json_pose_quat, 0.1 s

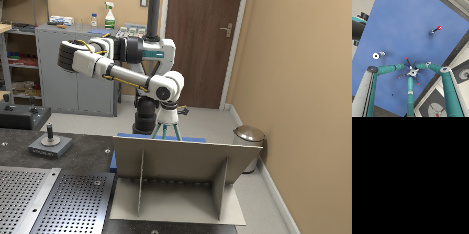R 531 28 42, 0 0 -100, 100 -8 0, 40, tips 0 -27 199, 23 13 199, -23 13 199. Base. Camera 1461 -139 680, -87 19 -45, 15 98 11
{"arm": {"position": [0.531, 0.028, 0.042], "rotation": [0.002, 0.736, 0.677, 0.000], "gripper": 0.040, "thumb": [0.000, -0.027, 0.199], "index": [0.023, 0.013, 0.199], "middle": [-0.023, 0.013, 0.199]}, "base": [0.000, 0.000, 0.000]}

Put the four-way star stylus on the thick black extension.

{"arm": {"position": [0.533, 0.028, 0.043], "rotation": [0.001, 0.712, 0.702, 0.000], "gripper": 0.041}}
